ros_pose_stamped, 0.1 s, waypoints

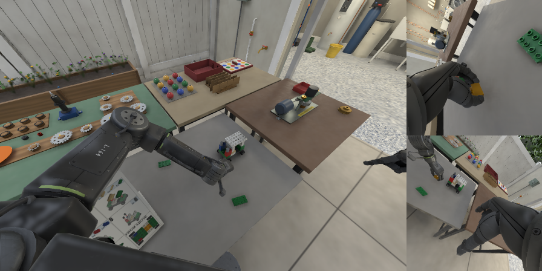R 372 -420 1091, 0 0 -100, 82 57 -1, 60, tips 13 -10 103, 13 87 105, 5 36 62, -8 34 55, -18 33 50. L 462 -22 813, 22 20 -95, -67 75 0, 27, tips 12 -19 104, 20 -58 105, 6 -58 105, -8 -36 47, -18 -35 43. Base. Head 10 48. Camera 130 11 1431, 66 12 -75, 17 -98 0
right_pose: {position: {x: 0.3721, y: -0.4199, z: 1.0911}, orientation: {x: -0.462, y: -0.887, z: 0.002, w: 0.001}}
right_gripper: {position: 0.0595}
right_thumb: {thumb_x: 0.0130, thumb_y: -0.0105, thumb_z: 0.1033}
right_index: {index_x: 0.0130, index_y: 0.0868, index_z: 0.1046}
right_middle: {middle_x: 0.0054, middle_y: 0.0365, middle_z: 0.0625}
right_ring: {ring_x: -0.0080, ring_y: 0.0340, ring_z: 0.0554}
right_little: {little_x: -0.0179, little_y: 0.0327, little_z: 0.0499}
left_pose: {position: {x: 0.4623, y: -0.0222, z: 0.8134}, orientation: {x: -0.353, y: 0.923, z: 0.055, w: 0.142}}
left_gripper: {position: 0.0268}
left_thumb: {thumb_x: 0.0119, thumb_y: -0.0187, thumb_z: 0.1043}
left_index: {index_x: 0.0204, index_y: -0.0579, index_z: 0.1050}
left_middle: {middle_x: 0.0056, middle_y: -0.0583, middle_z: 0.1053}
left_ring: {ring_x: -0.0083, ring_y: -0.0357, ring_z: 0.0470}
left_little: {little_x: -0.0181, little_y: -0.0348, little_z: 0.0431}
base: {forward: 0.0000, left: 0.0000, turn_left: 0.000}
head: {pan: 0.174, tilt: 0.839}

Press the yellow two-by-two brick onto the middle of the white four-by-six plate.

right_pose: {position: {x: 0.3721, y: -0.4198, z: 1.0912}, orientation: {x: -0.463, y: -0.886, z: -0.001, w: 0.006}}
right_gripper: {position: 0.0602}
right_thumb: {thumb_x: 0.0126, thumb_y: -0.0097, thumb_z: 0.1037}
right_index: {index_x: 0.0121, index_y: 0.0888, index_z: 0.1039}
right_middle: {middle_x: 0.0054, middle_y: 0.0365, middle_z: 0.0626}
right_ring: {ring_x: -0.0081, ring_y: 0.0339, ring_z: 0.0550}
right_little: {little_x: -0.0177, little_y: 0.0327, little_z: 0.0499}
left_pose: {position: {x: 0.4783, y: -0.0591, z: 0.8090}, orientation: {x: -0.303, y: 0.925, z: 0.071, w: 0.219}}
left_gripper: {position: 0.0127}
left_thumb: {thumb_x: 0.0139, thumb_y: -0.0337, thumb_z: 0.1003}
left_index: {index_x: 0.0196, index_y: -0.0512, index_z: 0.1033}
left_middle: {middle_x: 0.0049, middle_y: -0.0507, middle_z: 0.1024}
left_ring: {ring_x: -0.0085, ring_y: -0.0350, ring_z: 0.0475}
left_little: {little_x: -0.0176, little_y: -0.0340, little_z: 0.0438}
base: {forward: 0.0000, left: 0.0001, turn_left: 0.000}
head: {pan: 0.174, tilt: 0.828}
